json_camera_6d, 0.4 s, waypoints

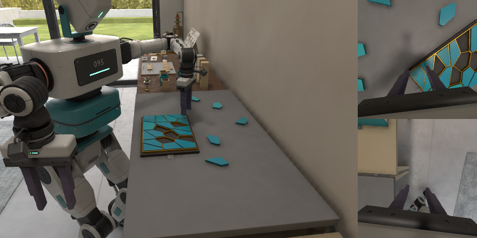R -277 189 575, 0 89 45, -100 2 -3, 55. L 35 -44 1210, 0 89 45, -37 42 -83, 56. Base. Camera 568, 0 -89 -45
{"right": {"position": [-0.277, 0.189, 0.575], "rotation": [0.035, 0.450, -0.892, -0.999, 0.019, -0.030], "gripper": 0.055}, "left": {"position": [0.035, -0.044, 1.210], "rotation": [0.928, 0.164, -0.335, -0.372, 0.419, -0.828], "gripper": 0.056}, "base": [0.000, 0.000, 0.000]}

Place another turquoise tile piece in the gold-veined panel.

{"right": {"position": [-0.277, 0.189, 0.575], "rotation": [0.035, 0.449, -0.893, -0.999, 0.019, -0.030], "gripper": 0.055}, "left": {"position": [0.060, -0.094, 1.310], "rotation": [0.959, -0.131, 0.250, 0.282, 0.426, -0.859], "gripper": 0.081}, "base": [0.000, 0.000, 0.000]}
